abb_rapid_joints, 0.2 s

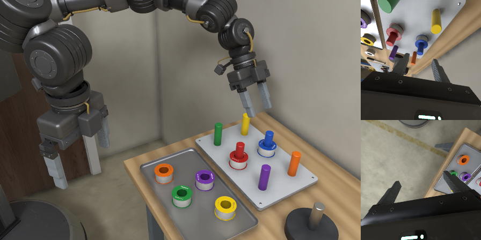R joints 137 -7 -144 86 -31 50 -173, 557 -46 958, 0 0 -100, 0 100 0, 110. L joints 105 33 -123 50 -44 26 96, 776 398 871, 48 -22 -85, 42 91 0, 58. Torso joints 581. Camera 916 -373 1366, -36 73 -58, 90 44 0
T_ROB_R: MoveAbsJ [136.9,-7.1,-143.5,86.2,-31.1,49.7,-172.5], vmax, fine, tool0;
T_ROB_R: g_MoveTo 110.0;
T_ROB_L: MoveAbsJ [104.8,33.1,-123.2,49.9,-43.6,26.0,96.5], vmax, fine, tool0;
T_ROB_L: g_MoveTo 57.7;
Set_torso [580.7];

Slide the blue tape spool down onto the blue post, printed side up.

Stop;
